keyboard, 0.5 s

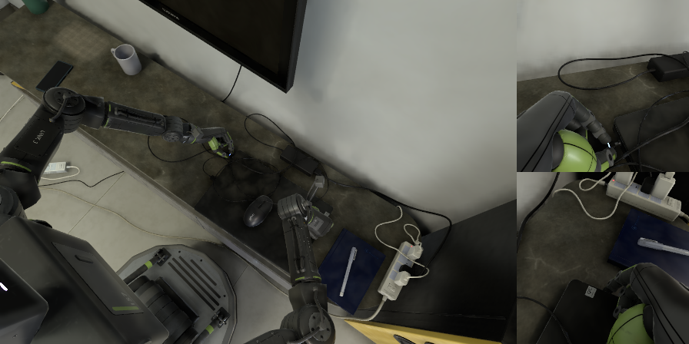R 188 1003 261, 2 91 40, 80 23 -55, 50, tips 16 2 125, 15 92 126, 6 44 74, -10 40 66, -21 39 59. L -101 1012 486, 46 77 -44, -60 -10 -79, 0, tips 15 -38 123, 16 -57 125, 6 -45 63, -10 -43 56, -22 -42 51. Camera 1029, 0 93 38, 100 0 0

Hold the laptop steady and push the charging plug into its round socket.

R> a3 r1 w2 x4 index -1 -1 1 L> d6 s6 k1 q1 thumb 0 -5 -3 index 1 4 -3
